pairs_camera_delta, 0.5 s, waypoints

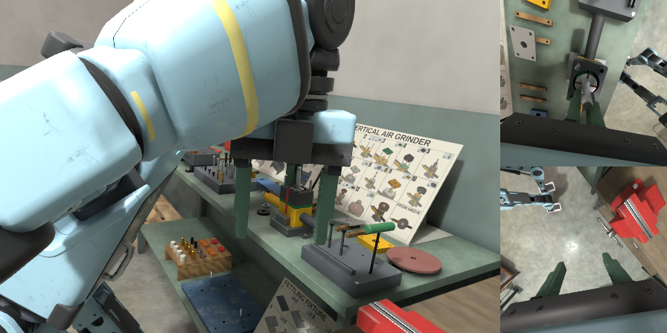R 32 62 380, -7 97 23, 100 8 -2, 68. L 117 39 1019, -7 97 24, -88 5 -47, 11. Base. Camera 407, 7 -97 -24

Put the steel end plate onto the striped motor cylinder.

R: position x=+1 y=+0 z=+1 | L: position x=+4 y=-36 z=-9 rotation rx=+0.0 ry=+0.1 rz=+0.1 grip=+4 | base forward=+0 left=+1 turn_left=+0.0
